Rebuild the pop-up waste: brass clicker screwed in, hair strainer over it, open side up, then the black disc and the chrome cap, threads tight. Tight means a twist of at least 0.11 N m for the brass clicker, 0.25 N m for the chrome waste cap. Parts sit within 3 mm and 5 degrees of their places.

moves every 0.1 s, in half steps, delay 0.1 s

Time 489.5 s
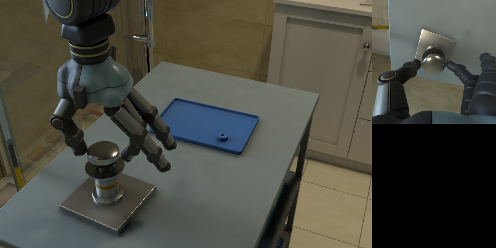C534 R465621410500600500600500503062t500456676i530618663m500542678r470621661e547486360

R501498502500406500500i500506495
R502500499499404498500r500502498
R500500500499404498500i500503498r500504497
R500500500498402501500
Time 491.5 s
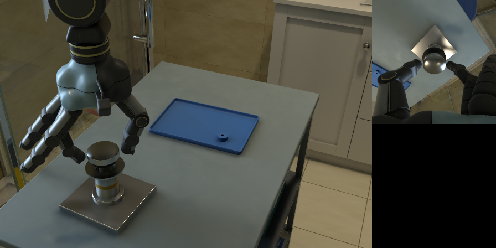C534 R465620410500600500410500456061t500457676i530622659m500541678r470625657e556480407

R503500501499402498500
R500500500500404500500
R500500500500404500500
R502500499500402500500
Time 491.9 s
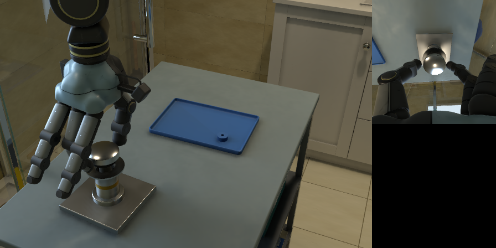C534 R465620410500600501463500407061t500457676i530622659m500541678r470625657e558483417

R500500500498404501500
R500500500497406499500
R500500500500406500500
R500500500500406500500
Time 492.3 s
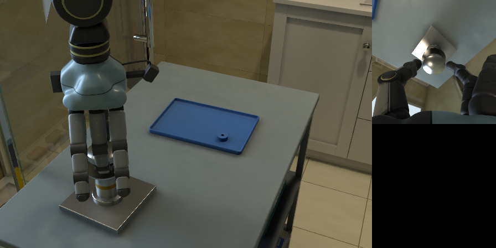C534 R465620410500600500542500409061t500457676i530622659m500541678r470625657e560487426

R502500499500406500500
R501500502500408500500
R500500500500408500500
R500500500500414500500
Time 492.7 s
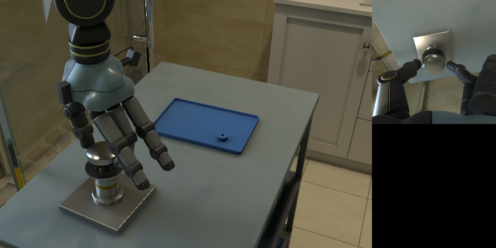C534 R465620410500600500591500458061t500457676i530622659m500541678r470625657e561491434

R500500500500426500500
R502502499500446500500t500503500i500502498m500497500
R500500500500470500500t500506500m500493500
R500500500500488500500t500509500m500490500
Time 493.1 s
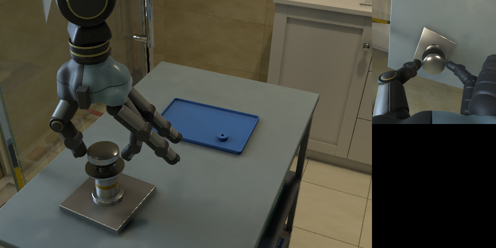C534 R465620410500600501600500497059t500458676i530622660m500540678r470625657e562494439

Rt500505500m500495500
Rt500501500m500499500
Rt500506499i500502498m500490498r500497502
Rt500513497i500498501m500480494r500493506
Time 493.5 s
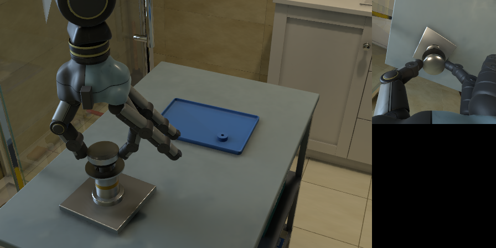C534 R465620410500600501600500499050t500461676i530621661m500534678r470623659e562494439

R502500499500514500500t500519495i500494505m500473491r500493506
R502498499500542500500i500493505r500492506
R499498498500570500500t500519495i500495504m500474492r500492506
R500498500500586500500i500496503r500492506
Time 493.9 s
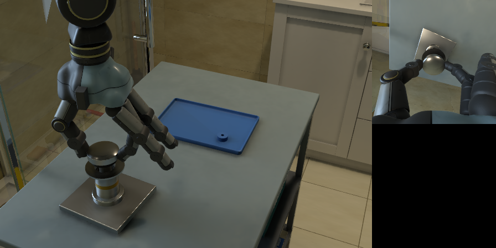C534 R465621410500600500596500471047t500462676i530610669m500533678r470614665e561492435

R500498500500592500500i500499501r500492505e497480469
R500498500500594500500r500492505
R500496500500594500500i500499501r500492505
R500498500500594500500r500492505
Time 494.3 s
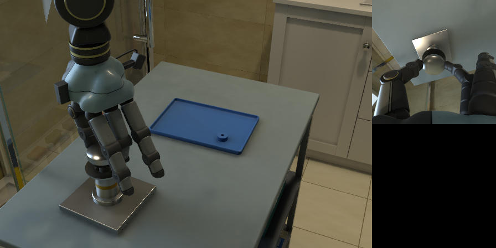C534 R465621410500600500547500412047t500463675i530609670m500533678r470604672e560488428

R500498500500592500500
R500498500500594500500
R500496500500596500500
R498496501500598500500
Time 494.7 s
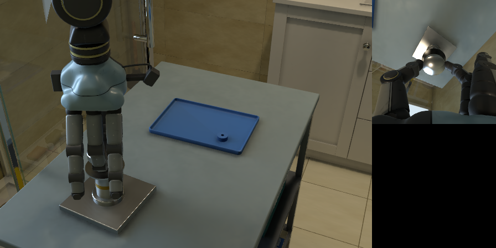C534 R465621410500600500487500401047t500463675i530606671m500534678r470599675e559484419

R498498501502598499500
R499498503502598499500
R499498503500598500500
R499496503501598502500
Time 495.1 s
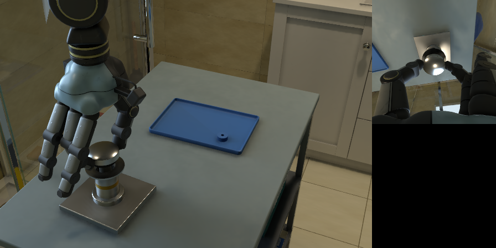C534 R465621409500600499424500435047t500463675i530606671m500534678r470599675e557481410

R499498503502596499500
R499498503502596499500
R500496504500598500500
R502496504500598500500
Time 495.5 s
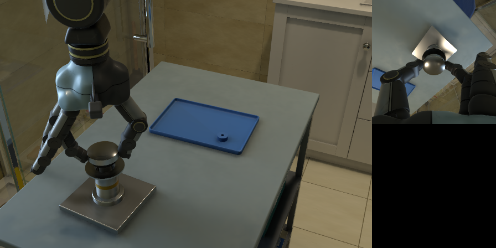C534 R465621409500600499401500512047t500463675i530606671m500534678r470599675e555480400

R502498504502598499500
R502496504502598499500
R502496504500598500500
R503498505500598500500
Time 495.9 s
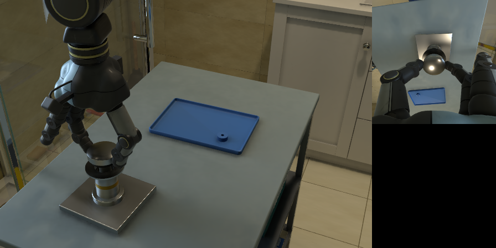C534 R465621409500600499434500575047t500463676i530606671m500533678r470599675e553479390

R503496505502598499500
R502496504502598499500
R504496505500598500500
R504496505500598500500
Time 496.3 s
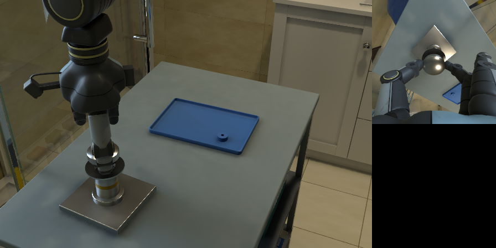C534 R465621410500600500493500600047t500463676i530606671m500533678r470599675e551480381

R503498503502598499500
R503496503502598499500
R503496503500596500500
R503496503500596500500
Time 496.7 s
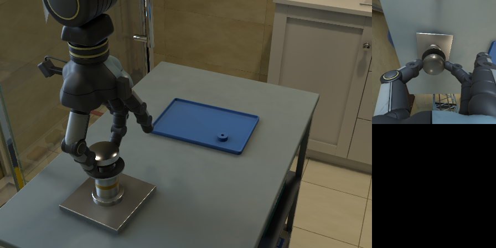C534 R465621410500600499568501573047t500462676i530606671m500533678r470599675e549482372

R503496503502598499500
R503496501502598499500
R503496501502596499500
R503496501500592500500
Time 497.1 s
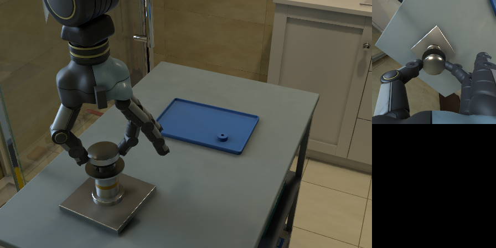C534 R465621410500600500598500518047t500463676i530606671m500533678r470599675e547486362

R503496501500578500500
R503496501500562500500t500514497i500501499m500480495
R501496502502540499500t500505499m500493499
R501496502502520499500t500499500i500501500m500499500
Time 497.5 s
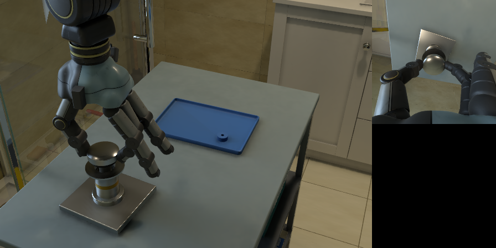C534 R465621410500600500595500470049t500462676i530604673m500534679r470599675e546489357

Rm500500499
Rt500499500m500500499
Rt500499500
Rt500497500i500499501m500501500
R502500499t500494500i500506496m500505500r500508495
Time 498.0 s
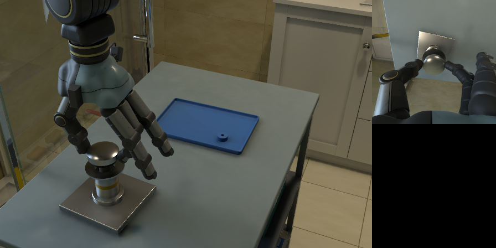C534 R465621410500600500595500468054t500460676i530606671m500537678r470599675e546489356

R502500499500496500500t500495500i500512491m500506500r500515491
R500500500500472500500t500498500i500508494m500504500r500516490
R500500500500442500500i500513490m500501500r500514490
R501500502500422500500t500501500i500511491
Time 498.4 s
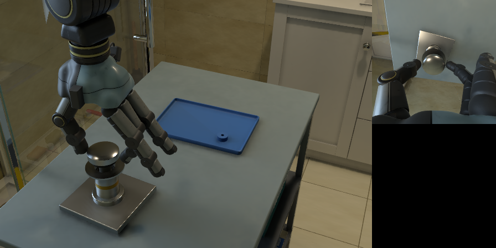C534 R465621410500600501598500482062t500456676i530612667m500541678r470614666e547487359

R503498501500410500500r500505496
R501498502499406498500r500505496
R500500500497404499500i500505496r500505496
R500500500498402501500r500505496
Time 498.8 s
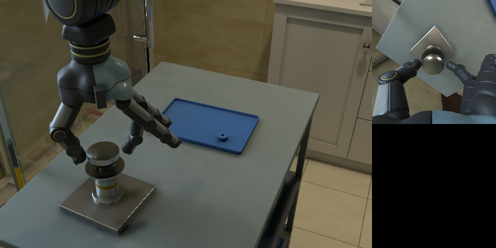C534 R465621410500600500583500555062t500457676i530620661m500541678r470621660e548484368

R500498500500402500500i500504496
R500498500500404500500
R500500500500404500500r500502498
R501500502500402500500
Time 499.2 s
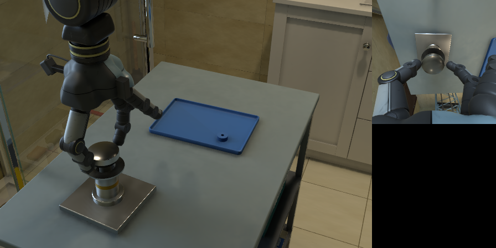C534 R465621410500600501534499594062t500457676i530624657m500541678r470623659e550481377

R502500499499402498500
R499500498497404499500r500503497
R500500500497404499500
R501498502500402500500
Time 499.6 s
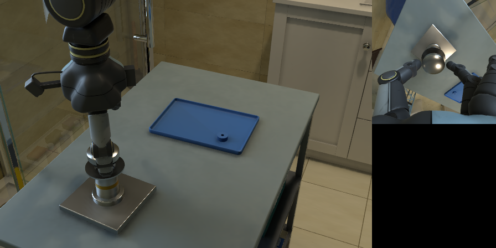C534 R465621410500600500462500592062t500457676i530624657m500541678r470623659e552480387

R500498500500402500500
R499500498498402501500
R500500500497404499500
R501500502500404500500
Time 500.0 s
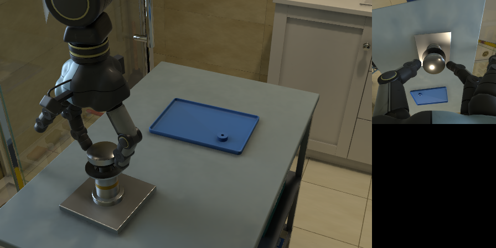C534 R465621410500600500409500542062t500457676i530624657m500541678r470622659e554479396

R500500500500402500500
R502500499500402500500
R500500500500404500500
R500500500499404498500
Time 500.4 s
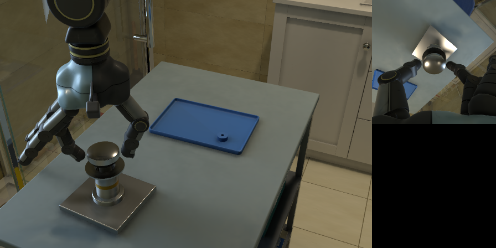C534 R465621410500600501404500471062t500457676i530624657m500541678r470622659e556480405

R500500500499402498500
R500500500500402500500
R502500499498404501500
R502500499498404501500
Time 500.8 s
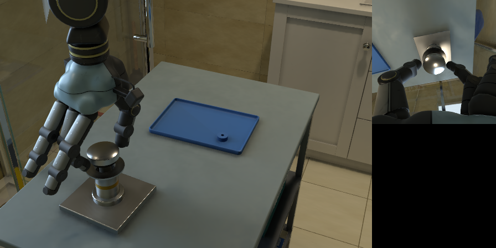C534 R465621410500600501449500414062t500457676i530624657m500541678r470622659e558482415

R501500502500402500500
R500500500500404500500
R500500500500406500500
R501500502500406500500
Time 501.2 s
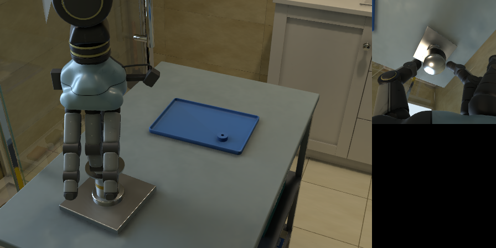C534 R465621410500600500527500404062t500457676i530624657m500541678r470622659e560486424

R502500499499406498500
R501500497499408498500
R500500500500408500500
R500500500500408500500
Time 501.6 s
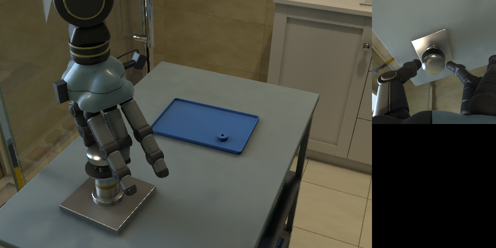C534 R465620410500600500583500444062t500457676i530624657m500541678r470622659e561490432

R500500500500414500500
R500502500498428501500
R500500500498450501500t500504500m500496500r500502498
R501498502500472500500t500507500m500493500
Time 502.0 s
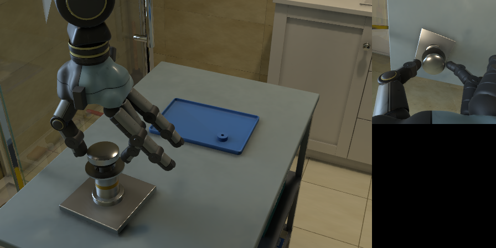C534 R465621410500600500600500491061t500457676i530624657m500541678r470622659e562495439

R500500500500488500500t500506500m500495500
Rt500501500m500495500
R502500499500500500500t500503499m500494499
Rt500510498i500495505m500484496r500500499
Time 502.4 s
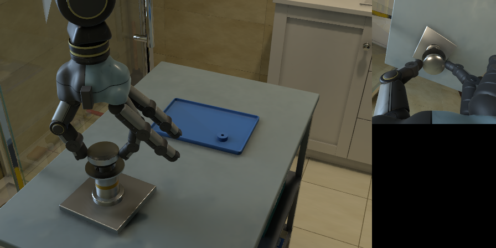C534 R465620410500600500600500500053t500460676i530624657m500536678r470621660e562495439

Rt500517496i500493506m500476493r500496503
R500500500500516500500t500519495i500493506m500474492r500493505
R500500500500546500500t500519495i500492506m500473492r500494504
R500500500500572500500i500492506r500497502
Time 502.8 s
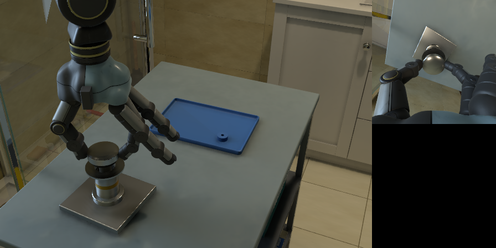C534 R465621410500600500599500485050t500462675i530617664m500535678r470609669e562494437

R500500500500584500500i500492506r500499500
R500500500500590500500i500492505
R500500500500594500500i500492505e495478465
R500500500502596499500
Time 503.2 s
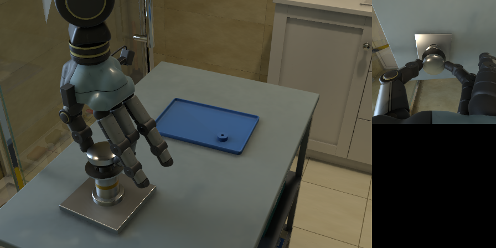C534 R465621410500600500568500427050t500462675i530606671m500535678r470603673e560489430

R500500500502596499500i500493504r500505497
R500498500500596500500
R500500500501596502500
R501500502501594502500
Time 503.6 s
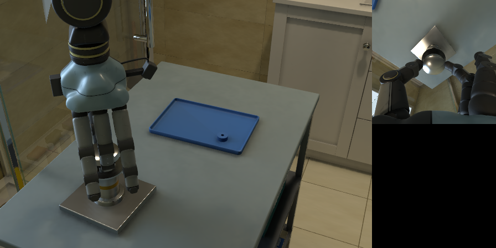C534 R465621410500600500503500400049t500462675i530600674m500535678r470607671e559485421

R501498502502594499500i500498501
R501500502502596499500
R499500503500596500500
R501498502500596500500
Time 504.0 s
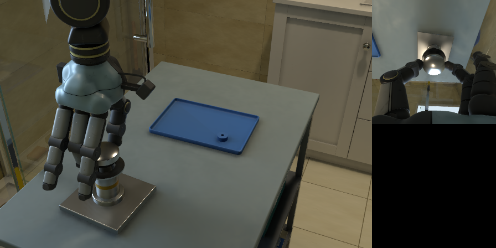C534 R465621409500600500444500417049t500462675i530599675m500535678r470608671e557481412

R501500502502596499500
R501500502502598499500
R501500502502600499500
R502500504500600500500
